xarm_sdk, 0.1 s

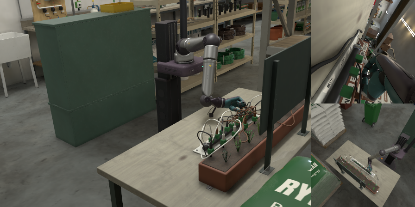R 641 -181 74, 96 -1 -28, 3 100 8, 0, tips 11 37 105, 18 57 109, 7 46 63, -10 43 56, -22 42 51. Base. Camera 1423 -1751 845, -64 67 -38, 74 67 -6
arm.set_servo_cartesian([640.8, -180.8, 74.1, 163.8, 73.0, 162.8])
arm.set_gripper_position(0)
arm.move_thumb(10.8, 37.5, 105.4)
arm.move_index(18.4, 57.5, 109.1)
arm.move_middle(6.6, 45.6, 62.8)
arm.move_ring(-10.0, 43.3, 55.6)
arm.move_little(-21.9, 42.0, 50.6)
base.move(0.0, 0.0, 0.0)

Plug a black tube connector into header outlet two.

arm.set_servo_cartesian([637.7, -182.3, 71.2, 170.1, 73.1, 168.8])
arm.move_thumb(19.9, 55.0, 94.8)
arm.move_index(22.3, 38.7, 95.8)
arm.move_middle(6.6, 45.6, 62.9)
arm.move_ring(-10.2, 43.5, 55.5)
arm.move_little(-21.5, 42.0, 50.6)
